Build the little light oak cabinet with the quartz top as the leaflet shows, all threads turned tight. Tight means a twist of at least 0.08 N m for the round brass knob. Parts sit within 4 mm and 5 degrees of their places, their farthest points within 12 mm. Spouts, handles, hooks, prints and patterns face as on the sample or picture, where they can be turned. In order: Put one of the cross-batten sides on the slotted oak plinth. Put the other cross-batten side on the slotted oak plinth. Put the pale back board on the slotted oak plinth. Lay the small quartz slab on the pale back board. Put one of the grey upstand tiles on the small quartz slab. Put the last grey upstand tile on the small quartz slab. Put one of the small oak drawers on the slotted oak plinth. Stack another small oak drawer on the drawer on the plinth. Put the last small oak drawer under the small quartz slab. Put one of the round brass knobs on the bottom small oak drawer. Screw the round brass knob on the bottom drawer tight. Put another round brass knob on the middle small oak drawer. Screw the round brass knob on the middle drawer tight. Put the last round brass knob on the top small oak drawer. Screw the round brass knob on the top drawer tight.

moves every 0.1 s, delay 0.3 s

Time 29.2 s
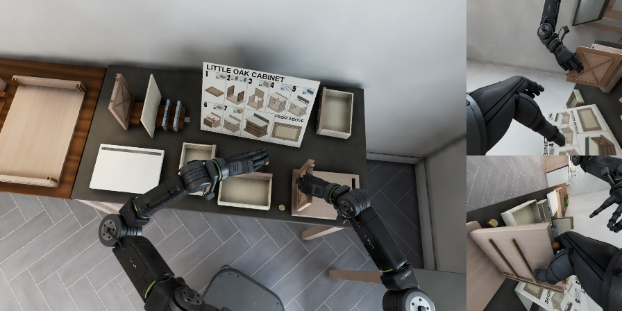C571 R569760318506581558401500510021t513522605i519556605m505556605r491534552l482533550e618724225 L519727328536571561407535513081t513510603i518411604m503410605r489410602l476412586e423736276

R501514499
Rr500500506
Rr500500506
Rr500500506
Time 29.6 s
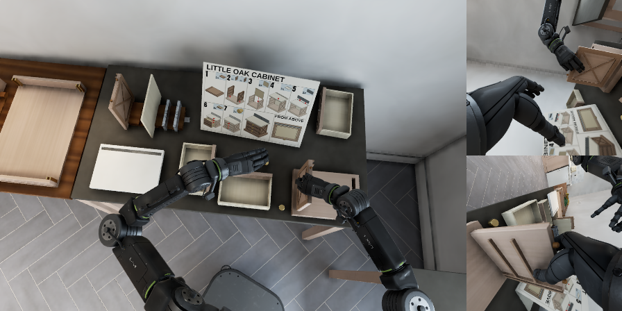C571 R569761318506581558401500510021t513522605i519556605m505556605r492534553l482533550e618725225 L518727328536571561407535513081t513510603i518411604m503410605r489410602l476412586e423736276

R501508499r500500506
hold
R501511499
R501513499
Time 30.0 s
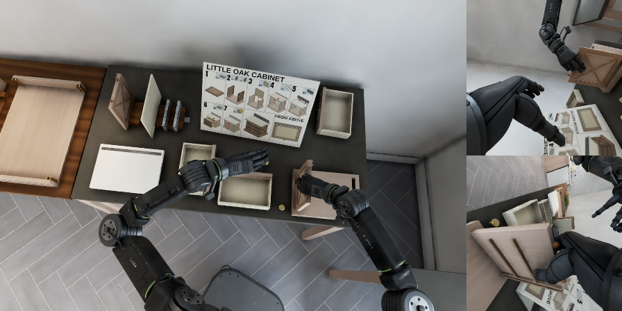C571 R569762318506581558400500510021t513522605i519556605m505556605r492534555l482533550e618725224 L518727328536571561407535513081t513510603i518411604m503410605r489410602l476412586e423736276

Rr499500504
R502513499
hold
hold
hold
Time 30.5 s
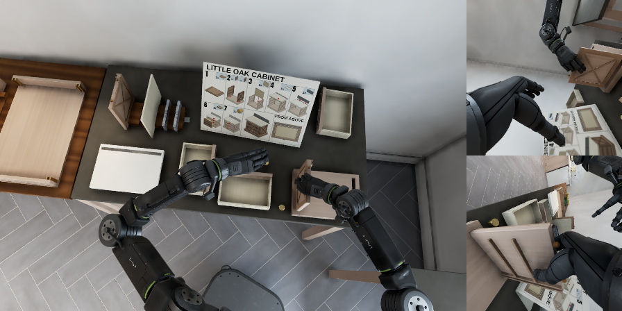C571 R569762318506581558401500510021t513522605i519556605m505556605r492533555l482533550e618725225 L518727328536571561407536513081t513510603i518411604m503410605r489410602l476412586e423736276

R502504498
R501495498
R501484498
R501473498
R499464496502500499500r500501499
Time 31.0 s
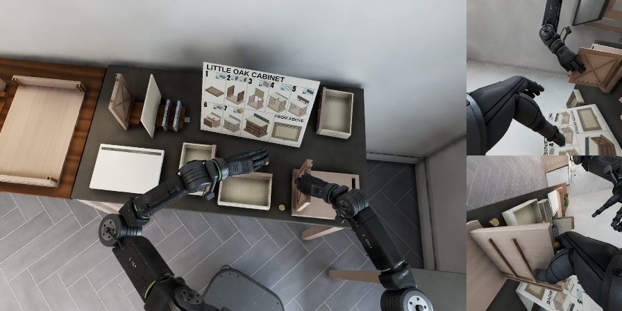C571 R569762318506582558401500510021t513522605i519556605m505556605r491534555l482533550e618725225 L518727328536571561407535513081t513510603i518411604m503410605r489410602l476412586e423736276

R498462493504500499500r500501497
R498467490507500499500
R499474490508500500500
R500484492506500500500r500500499
